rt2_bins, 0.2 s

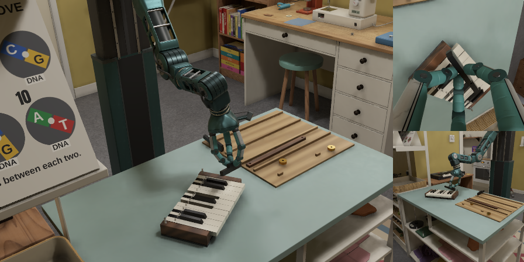R 601 -49 111, 38 -11 -92, 67 -65 35, 8, tips 0 -10 151, 16 9 153, -7 4 152. Base. Camera 1498 -778 836, -73 50 -47, 59 80 -6

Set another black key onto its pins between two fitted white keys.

0 116 112 128 143 152 75 255 128 128 128 128 128 128 128 128 128 128 128 128
